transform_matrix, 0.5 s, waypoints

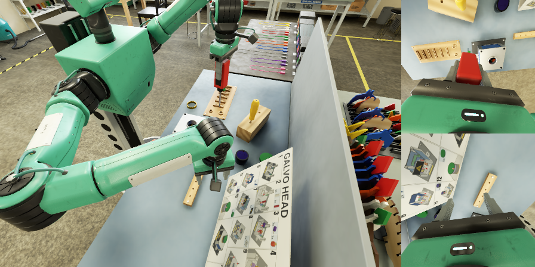R 598 -321 134, 0 1 -100, -86 -50 0, 74. L 528 27 293, -2 0 -100, -30 -95 1, 42. Base. Camera 669 -586 666, -24 61 -75, 94 33 -3
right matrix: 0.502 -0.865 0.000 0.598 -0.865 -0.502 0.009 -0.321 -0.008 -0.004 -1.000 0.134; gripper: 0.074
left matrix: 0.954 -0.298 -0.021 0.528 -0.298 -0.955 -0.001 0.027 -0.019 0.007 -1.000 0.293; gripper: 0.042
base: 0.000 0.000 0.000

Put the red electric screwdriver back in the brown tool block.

right matrix: 0.502 -0.865 -0.001 0.599 -0.865 -0.502 0.009 -0.321 -0.008 -0.004 -1.000 0.134
left matrix: 0.937 -0.349 -0.018 0.693 -0.349 -0.937 0.009 0.100 -0.020 -0.002 -1.000 0.286; gripper: 0.032
